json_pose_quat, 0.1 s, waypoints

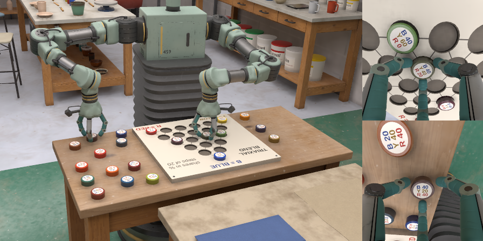R 348 -411 22, 0 0 -100, -97 24 0, 54, tips 0 -34 146, 31 18 146, -31 18 146. L 452 42 33, -1 0 -100, 99 17 -1, 44, tips 0 30 146, 26 -15 146, -26 -14 146. Base. Camera 2012 -537 853, -87 26 -42, 27 96 4
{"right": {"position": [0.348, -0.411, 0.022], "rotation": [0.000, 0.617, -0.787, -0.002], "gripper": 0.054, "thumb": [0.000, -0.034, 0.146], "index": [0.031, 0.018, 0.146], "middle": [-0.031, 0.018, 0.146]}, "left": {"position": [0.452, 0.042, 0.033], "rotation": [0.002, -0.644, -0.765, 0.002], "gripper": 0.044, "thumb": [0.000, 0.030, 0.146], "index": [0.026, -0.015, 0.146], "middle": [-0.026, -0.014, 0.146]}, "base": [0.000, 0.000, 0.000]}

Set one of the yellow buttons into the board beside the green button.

{"right": {"position": [0.349, -0.412, 0.020], "rotation": [0.001, 0.620, -0.784, 0.002], "gripper": 0.046, "thumb": [0.000, -0.032, 0.146], "index": [0.029, 0.017, 0.146], "middle": [-0.029, 0.017, 0.146]}, "left": {"position": [0.452, 0.042, 0.043], "gripper": 0.050, "thumb": [0.000, 0.034, 0.146], "index": [0.028, -0.017, 0.146], "middle": [-0.029, -0.016, 0.146]}}
